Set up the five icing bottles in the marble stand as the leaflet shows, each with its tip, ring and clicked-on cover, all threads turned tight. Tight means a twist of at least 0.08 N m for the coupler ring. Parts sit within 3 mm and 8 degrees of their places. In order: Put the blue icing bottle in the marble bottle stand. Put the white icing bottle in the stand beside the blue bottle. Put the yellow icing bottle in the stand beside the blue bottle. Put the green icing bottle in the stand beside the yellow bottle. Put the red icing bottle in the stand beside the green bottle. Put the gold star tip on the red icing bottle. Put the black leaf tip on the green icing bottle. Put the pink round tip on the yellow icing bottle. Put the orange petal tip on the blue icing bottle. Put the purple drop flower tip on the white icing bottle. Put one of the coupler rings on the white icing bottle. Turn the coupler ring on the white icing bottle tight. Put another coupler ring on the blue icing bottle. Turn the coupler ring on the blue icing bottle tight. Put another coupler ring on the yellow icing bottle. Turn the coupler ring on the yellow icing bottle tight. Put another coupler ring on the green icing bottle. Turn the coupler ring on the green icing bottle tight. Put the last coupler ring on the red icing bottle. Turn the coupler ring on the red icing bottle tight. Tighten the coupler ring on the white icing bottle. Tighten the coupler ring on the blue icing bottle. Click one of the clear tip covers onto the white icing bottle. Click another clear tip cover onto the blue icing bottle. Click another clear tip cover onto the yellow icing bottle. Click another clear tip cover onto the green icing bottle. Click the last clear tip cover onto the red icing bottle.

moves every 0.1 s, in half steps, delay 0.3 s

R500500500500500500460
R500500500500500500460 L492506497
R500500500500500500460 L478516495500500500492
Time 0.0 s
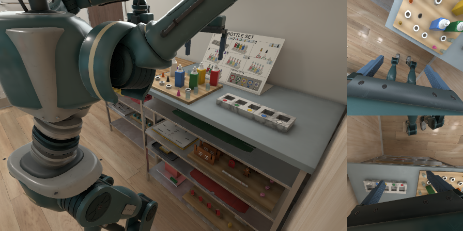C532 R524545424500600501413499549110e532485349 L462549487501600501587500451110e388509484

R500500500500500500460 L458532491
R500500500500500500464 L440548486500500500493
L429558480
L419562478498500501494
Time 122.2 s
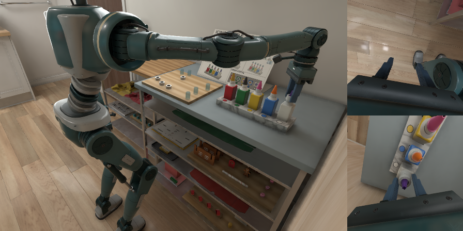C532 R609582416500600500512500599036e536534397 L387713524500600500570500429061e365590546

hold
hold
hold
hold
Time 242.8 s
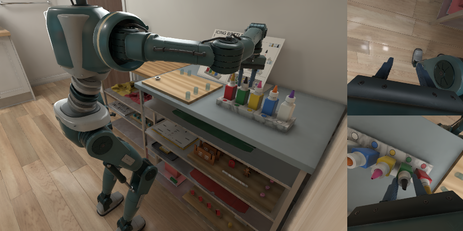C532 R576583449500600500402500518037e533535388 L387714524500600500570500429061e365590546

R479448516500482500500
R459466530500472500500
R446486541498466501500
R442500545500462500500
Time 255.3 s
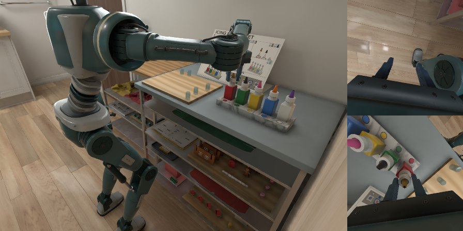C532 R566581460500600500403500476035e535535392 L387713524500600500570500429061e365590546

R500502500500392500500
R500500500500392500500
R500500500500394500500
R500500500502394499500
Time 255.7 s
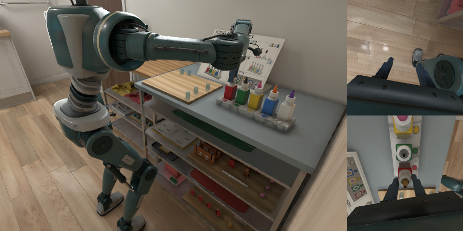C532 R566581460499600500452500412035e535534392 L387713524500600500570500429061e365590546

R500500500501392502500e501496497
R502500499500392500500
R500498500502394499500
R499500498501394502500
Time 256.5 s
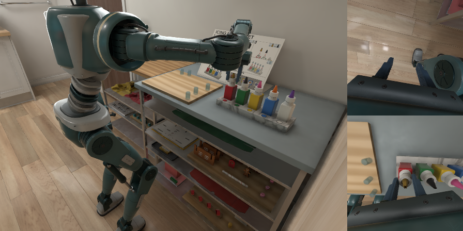C532 R566581460499600500591501458035e535534392 L387713524500600500570500429061e365590546

R500500500503394501500
R500502500501394502500
R500500500500392500500
R500500500500394500500
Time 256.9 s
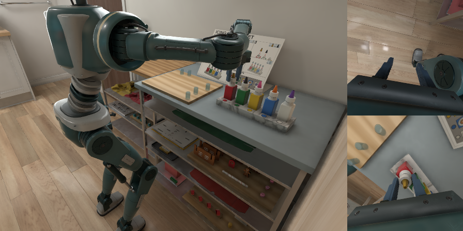C532 R566581460500600500592500538035e535534392 L387713524500600500570500429061e365590546

R500500500500392500500
R500500500501394502500
R500500500501392502500e502496499
R500500500500394500500
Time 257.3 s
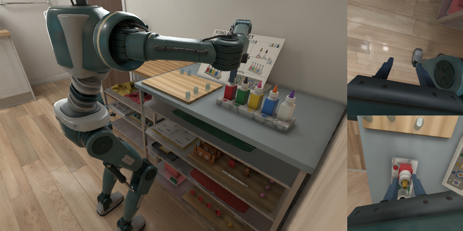C532 R566581460500600500535500593035e535535392 L387714524500600500570500429061e365590546

R500498500502396499500
R500500500500418500500
R500502500500446500500
R500500500500472500500
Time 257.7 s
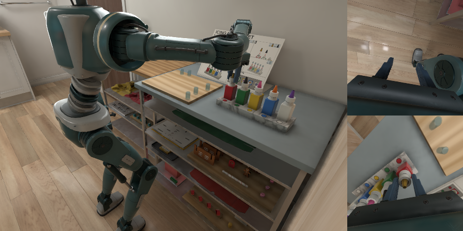C532 R566581460500600500456500590035e535534392 L387714524500600500570500429061e365590546

hold
hold
R500500500500502500489
hold
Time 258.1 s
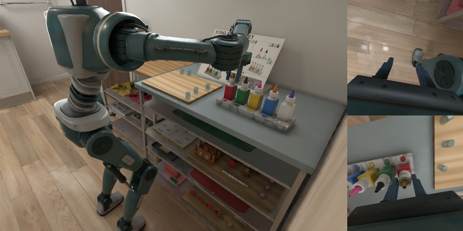C532 R566581460500600500427500569035e535535392 L387713524500600500570500429061e365590546

R500500500500500500500
hold
hold
R500500500500500500493
R500500500500500500504
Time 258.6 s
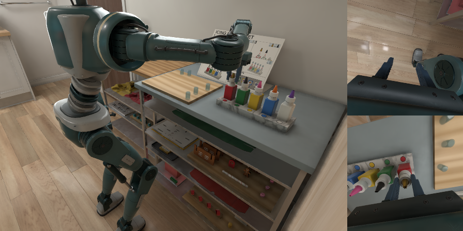C532 R566581460500600500428500569030e535535392 L387713524500600500570500429061e365590546

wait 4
R500500500500546500500
R500500500500592500500
R500502500500604500500e502494499
R500502500500606500500
R500502500500608500500
R500502500498606501500
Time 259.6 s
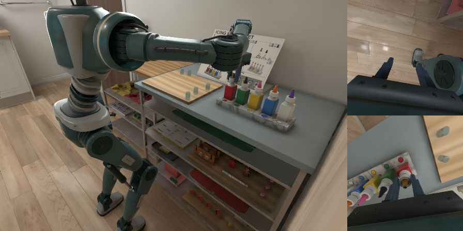C532 R566581460500600500455499589030e535535392 L387714524500600500570500429061e365590546

R500502500498606501500
R500502500498608501500
R500502500498608501500
R498502501498608501500e502496499
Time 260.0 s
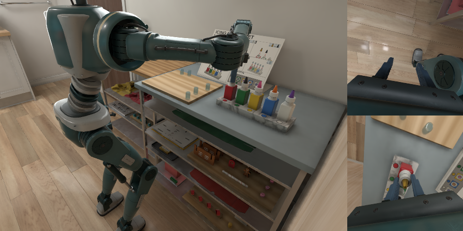C532 R566581460500600501534500594030e535534392 L387714524500600500570500429061e365590546

R497502499499608498500
R497502499500606500500
R500500500498608501500
R500500500498608501500
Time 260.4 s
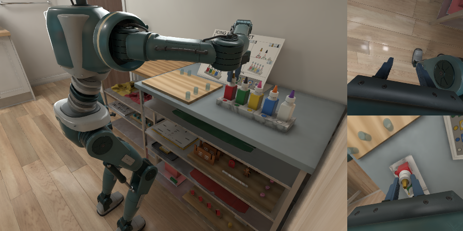C532 R566581460500600500592500538030e535534392 L387714524500600500570500429061e365590546

R500500500500608500500
R500500500500606500500e501496497
R500500500500608500500
R498500501500606500500
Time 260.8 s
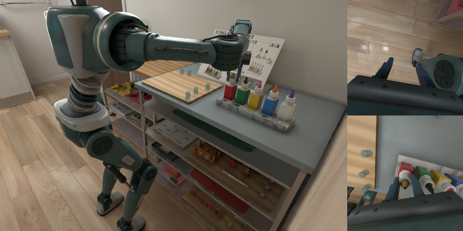C532 R566581460500600500591500458030e535535392 L387714524500600500570500429061e365590546

R498500501500606500500
R500502500498608501500
R500502500498606501500
R500502500500606500500e502494499
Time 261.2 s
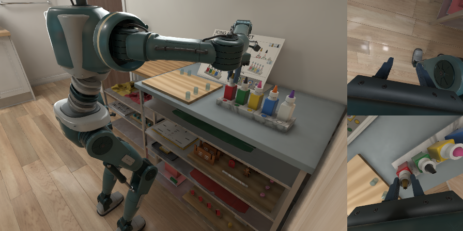C532 R566582460500600501532501405030e535534392 L387713524500600500570500429061e365590546

R500502500500606500500
R500502500498608501500
R500502500498608501500
R497502499498604501500
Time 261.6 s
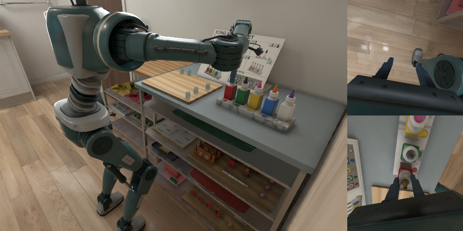C532 R566582460500600501453500412030e535534392 L387713524500600500570500429061e365590546

R497502499500582500500
R500500500500552500510
R500500500499526503505
hold
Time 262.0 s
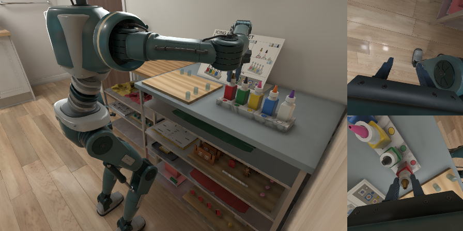C532 R566582460500600500403500475030e535535392 L387714524500600500570500429061e365590546

R500500500500502500500
hold
hold
R501500502500454500500
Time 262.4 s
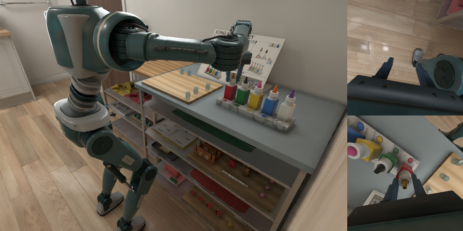C532 R566582460499600500400499499035e535535392 L387714524500600500570500429061e365590546

R501500502500408500500
R500500500501392502500e501494497
R499500498501392502500
R500498500502392499500
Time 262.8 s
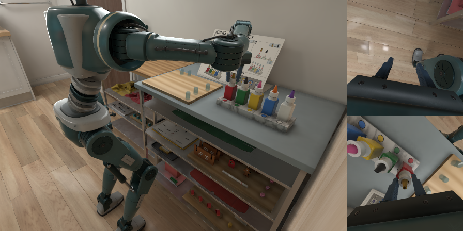C532 R566582460500600500401500486035e535535392 L387713524500600500570500429061e365590546

R500500500502392499500
R500502500500394500500
R500500500500392500500
R500500500501392502500
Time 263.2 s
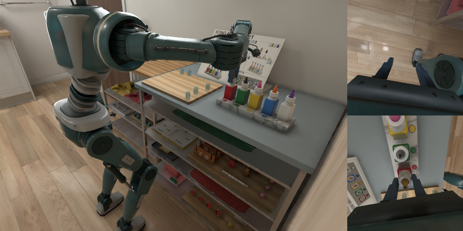C532 R566582460500600500443500418035e535534392 L387714524500600500570500429061e365590546

R500500500501392502500
R500500500500394500500e502494499
R500500500502394499500
R500498500502392499500
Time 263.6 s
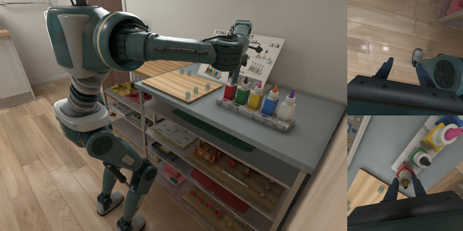C532 R566582460499600500522500402035e535535392 L387713524500600500570500429061e365590546

R500500500500392500500
R500502500500394500500
R500500500501392502500
R500500500501392502500
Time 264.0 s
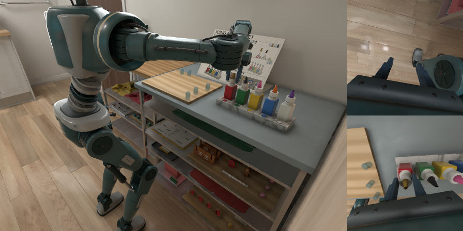C532 R566582460500600501586500449035e535534392 L387714524500600500570500429061e365590546

R500500500500392500500e502494499
R500500500500392500500
R500498500500392500500
R500500500501392502500
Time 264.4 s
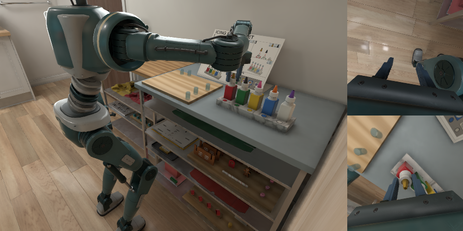C532 R566582460499600500593500538035e535534392 L387713524500600500570500429061e365590546

R500500500501392502500
R500500500500394500500
R500500500500392500500
R500500500500392500500
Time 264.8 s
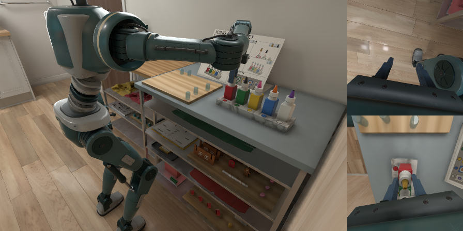C532 R566582460499600500544500590035e535534392 L387713524500600500570500429061e365590546

R500500500501398502500e502494499
R500500500501420502500
R501500502502446499500
R500502500500472500500
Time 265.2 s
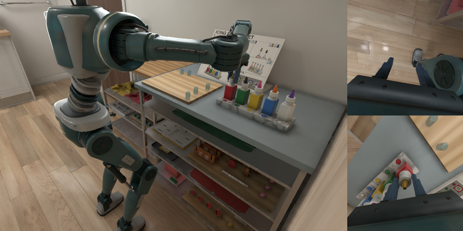C532 R566582460500600500456500590035e535534392 L387714524500600500570500429061e365590546

hold
R500500500
R500500500500500500488
hold
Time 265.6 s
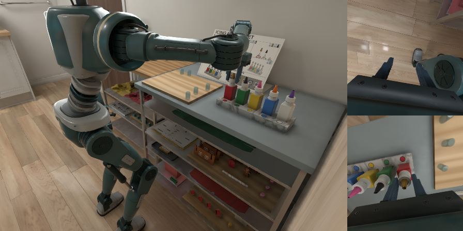C532 R566582460500600500428499569035e535534392 L387714524500600500570500429061e365590546

hold
hold
hold
hold
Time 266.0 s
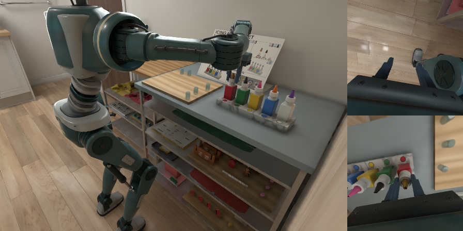C532 R566582460499600500427499569030e535534392 L387713524500600500570500429061e365590546

R500500500500546500504
R500500500500592500500
R500500500499606498500
R500500500499606498500
R500500500500606500500
R500500500498608501500e502494499
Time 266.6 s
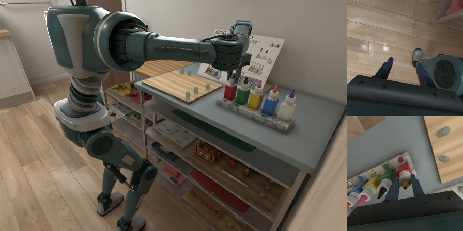C532 R566582460499600501455499589030e535535392 L387714524500600500570500429061e365590546

R500500500498608501500
R499500498498606501500
R499500498500606500500
R497500499500608500500
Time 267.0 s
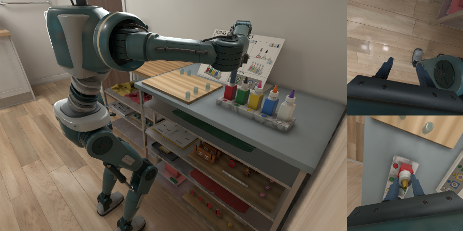C532 R566582460500600501535500594030e535534392 L387713524500600500570500429061e365590546

R498500501498608501500
R500500500498606501500
R500500500498606501500e503492501
R498500501500608500500
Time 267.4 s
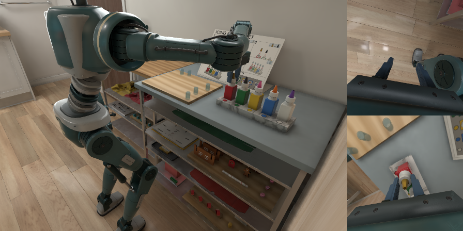C532 R566582460500600501592500538030e535535392 L387713524500600500570500429061e365590546

R498500501500608500500
R500500500500608500500
R500500500500608500500
R498500501500608500500
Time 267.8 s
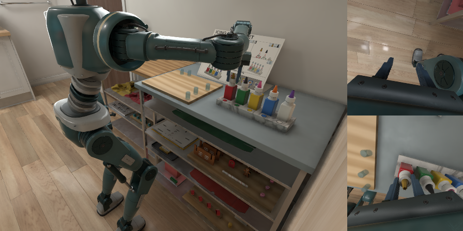C532 R566582460500600500586500450030e535534392 L387713524500600500570500429061e365590546

R498500501500608500500
R500500500500606500500
R500500500500606500500e502494499
R500500500500608500500
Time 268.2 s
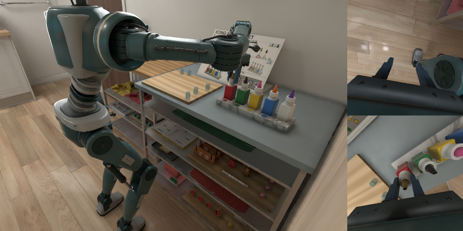C532 R566582460500600500531500405030e535535392 L387713524500600500570500429061e365590546

R500500500500610500500
R500500500498608501500
R500500500498606501500
R498500501500604500500
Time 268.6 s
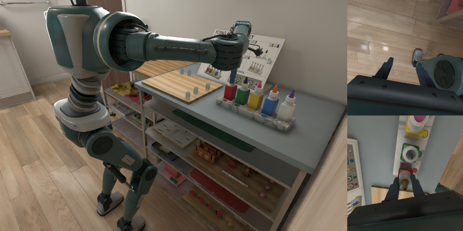C532 R566582460500600501452500412030e535534392 L387714524500600500570500429061e365590546

R497500499500582500500
R500500500500554500510
R500500500499528503505
hold
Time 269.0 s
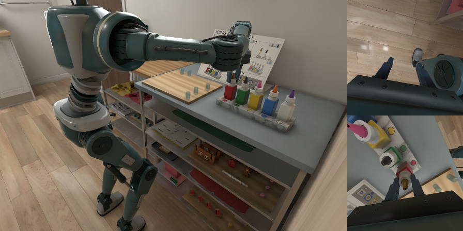C532 R566583460500600500402500482030e535535392 L387713524500600500570500429061e365590546

R500500500500500500500
hold
hold
R500500500500456500500
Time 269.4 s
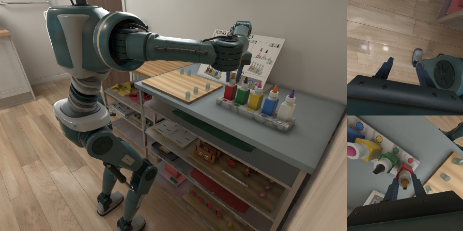C532 R566582460499600500400499500035e535535392 L387713524500600500570500429061e365590546

R500500500501410502500e501492497
R500500500501396502500
R500500500500396500500
R500502500500396500500
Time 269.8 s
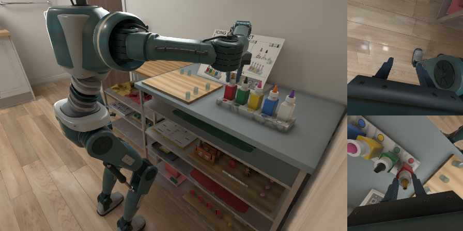C532 R566582460500600500401500486035e535535392 L387714524500600500570500429061e365590546

R500500500500394500500
R500500500500396500500
R500500500501396502500
R500500500503396501500
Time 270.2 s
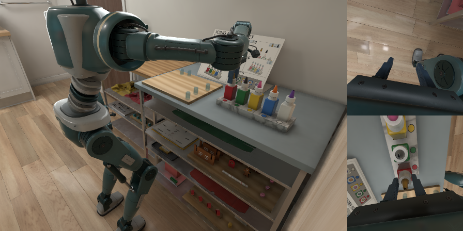C532 R566583460499600500441500419035e535535392 L387714524500600500570500429061e365590546

R500500500502394499500
R500500500500396500500e502492499
R500500500500396500500
R500498500500396500500
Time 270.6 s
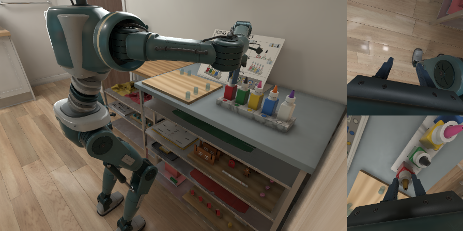C532 R566583460499600500517501401035e535535392 L387714524500600500570500429061e365590546

R500500500501396502500
R500500500501394502500
R500500500500396500500
R500500500500394500500
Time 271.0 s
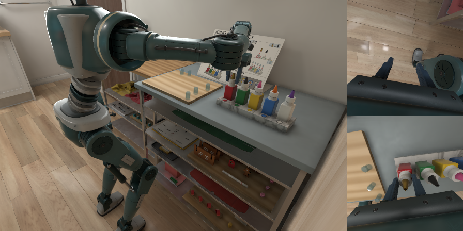C532 R566582460500600500582500443035e535534392 L387714524500600500570500429061e365590546

R500500500501396502500
R500500500501396502500
R500500500502396499500
R500500500502396499500e501494497
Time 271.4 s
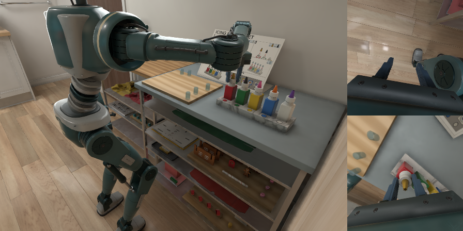C532 R566582460500600500598500520035e535535392 L387714524500600500570500429061e365590546

R500500500500396500500
R500500500500394500500
R500500500501396502500
R500500500501396502500
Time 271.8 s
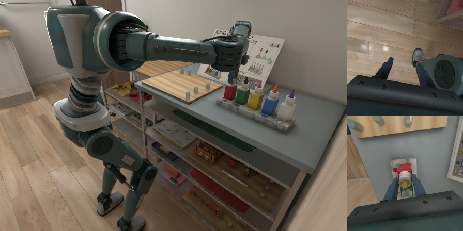C532 R566583460500600501554500584035e535535392 L387714524500600500570500429061e365590546

R500500500500400500500
R500500500500420500500
R500500500500448500500
R500500500500474500500
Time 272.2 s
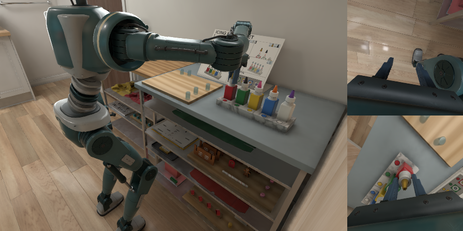C532 R566583460499600501477499597035e535535392 L387713524500600500570500429061e365590546

hold
hold
R500500500500500500496
hold
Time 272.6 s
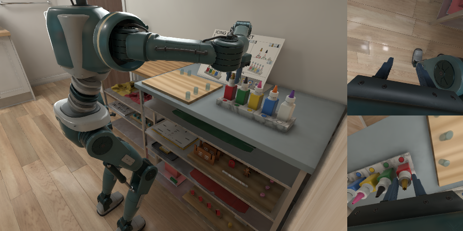C532 R566582460499600501438499578035e535535392 L387713524500600500570500429061e365590546

hold
R500500500500500500496
hold
hold
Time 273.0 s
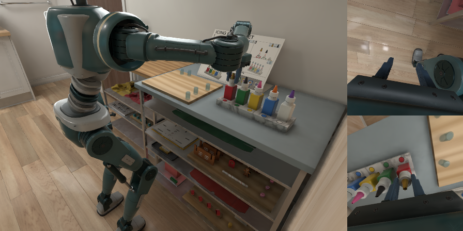C532 R566582460499600501438499578031e535535392 L387713524500600500570500429061e365590546

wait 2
R500500500500544500500e502492499
R500500500500590500500
R500500500500604500500
R500500500498604501500
R500500500498604501500
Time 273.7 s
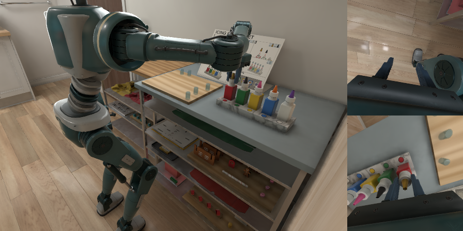C532 R566582460499600501449499586031e535534392 L387713524500600500570500429061e365590546

R500502500497604499500
R499502498499606498500
R499502498500604500500
R500502500498604501500e502492499
